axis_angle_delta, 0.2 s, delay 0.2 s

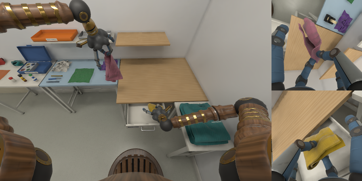R 540 -190 827, 74 2 -67, -67 -3 -74, 8, tips 0 -11 178, 116 0 177, -2 16 180, -116 0 177. L 744 203 1263, 36 -12 -93, 35 94 1, 0, tips 0 11 176, 116 0 177, 1 -9 175, -115 0 177. Base. Head 0 52. Camera 112 0 1658, 61 0 -79, 0 -100 0

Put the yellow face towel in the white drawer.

right position: -0.2 -0.1 -1.0; rotation: -0.82 0.08 -0.57 0.9; gripper: 0.0; thumb: 0.0 2.7 -1.9; index: 0.0 0.0 0.0; middle: 0.2 -4.2 -3.2; ring: 0.0 0.0 0.0
left position: 0.0 0.0 0.0; gripper: 0.1; thumb: 0.0 -2.0 -1.5; index: 0.0 0.0 0.0; middle: -0.1 2.9 -2.3; ring: 0.0 0.0 0.0
base: 0.0 0.0 0.0
head: 0.1 0.0
